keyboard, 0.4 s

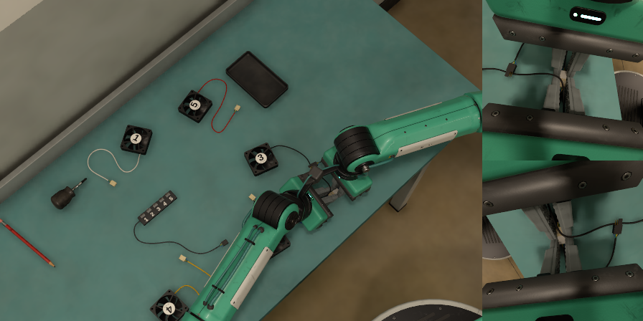R 162 1476 506, -7 100 -5, -56 0 83, 9. L 139 1473 490, 58 71 40, 56 1 -83, 9. Base. Camera 1489, -3 93 36, 100 4 0

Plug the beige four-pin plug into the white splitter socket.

R> x9 L> a1 f1 z15
